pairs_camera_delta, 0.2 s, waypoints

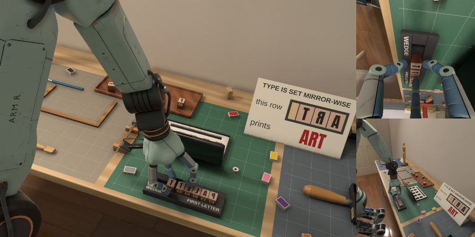R -9 152 834, 24 80 54, 66 -54 51, 44, tips 0 -29 147, 21 13 150, -31 18 147. Base. Camera 694, 7 -76 -64

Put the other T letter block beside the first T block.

position x=+0 y=-1 z=-1 rotation rx=-0.1 ry=+0.2 rz=-0.1 grip=-1 thumb thumb_x=+0 thumb_y=+1 thumb_z=+0 index index_x=+1 index_y=-1 index_z=-2 middle middle_x=+0 middle_y=+0 middle_z=+0 | base forward=+1 left=+0 turn_left=+0.0
